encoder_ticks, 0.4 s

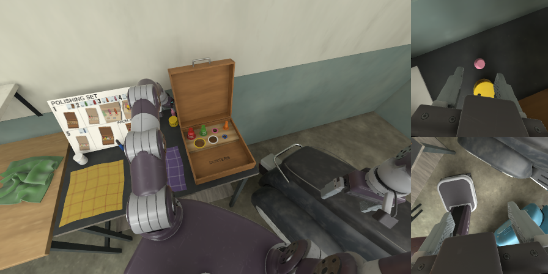R joints 27 -12 16 124 0 52 -27, 283 -301 303, 0 0 -100, 0 -100 0, 94. L joints 32 66 2 60 22 30 -42, 615 486 101, 43 5 -90, 11 -99 0, 54. Torso joints 731. Base. Head 21 54. Camera 11 27 798, 55 21 -81, 36 -93 0
2356,1914,2229,3455,2048,2643,1740,94,2411,2799,2076,2729,2293,2387,1569,54,731,0,0,2048,2285,2658

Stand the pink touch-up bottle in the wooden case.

2355,1914,2229,3454,2048,2643,1740,94,2408,2826,2070,2703,2288,2391,1576,54,731,0,0,2048,2285,2658
